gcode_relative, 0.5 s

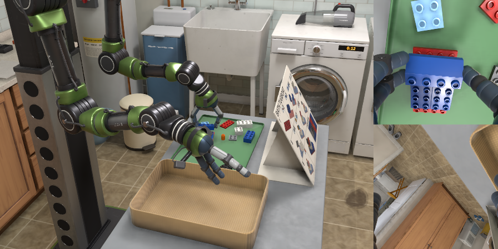R 676 -381 1058, 72 1 -69, -59 53 -60, 126, tips 0 -75 146, 12 74 147, -12 74 147. L 437 197 852, 0 1 -100, 98 18 0, 57, tips 0 36 145, 12 -38 146, -12 -38 146. Base. Camera 871 -1201 1676, -30 82 -49, 94 33 -3

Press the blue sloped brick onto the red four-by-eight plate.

T2 G91 G1 X0.5 Y-2.1 Z-18.3 A0.0 B0.0 C0.0 S42.6
